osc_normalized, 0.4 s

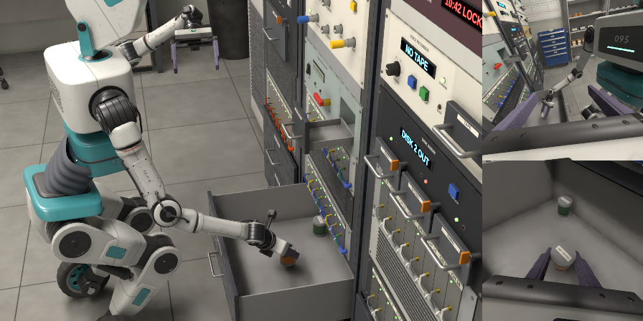R 539 -333 64, 62 27 -74, 41 -91 0, 54. L 410 61 633, -33 -86 -38, -93 37 -2, 128. Camera -289 -1766 1471, 36 77 -53, 90 -44 -4

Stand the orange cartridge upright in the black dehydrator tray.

[-0.024, 0.012, 0.579, -0.004, 0.001, -0.083, 0.32, 0.000, 0.000, 0.000, 0.000, 0.000, 0.000, -1.00]
